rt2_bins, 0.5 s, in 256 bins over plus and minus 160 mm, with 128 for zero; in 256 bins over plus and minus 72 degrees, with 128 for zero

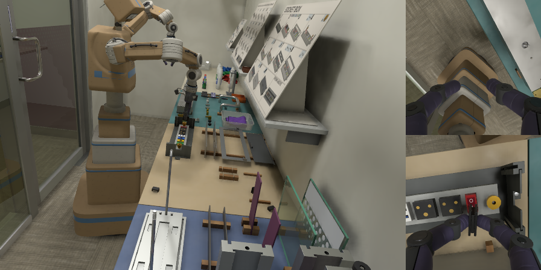R 389 -303 99, -7 4 -100, 42 91 1, 4, tips 0 -11 145, 0 10 146. L 350 235 281, 0 0 -100, 70 -71 0, 32, tips 0 24 146, 0 -24 147. Base. Camera 81 -1691 627, 26 88 -40, 96 -23 12

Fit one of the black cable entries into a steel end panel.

0 135 174 128 115 126 142 255 128 128 128 128 128 128 128 129 128 128 128 128 190 128 128 128 128 128 128 128 128 128
